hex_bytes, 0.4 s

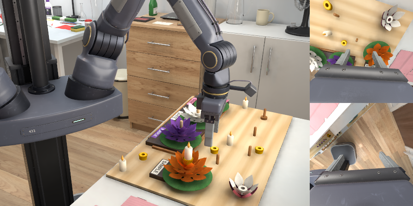R -522 302 523, 0 100 0, -87 0 -49, 110. L 156 472 816, -1 100 1, -35 1 -94, 69. Base. Camera 585, 0 42 91, 100 0 0

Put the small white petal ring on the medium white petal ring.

800800800800800800000B8FB1B8B07F78187D05EA800800800
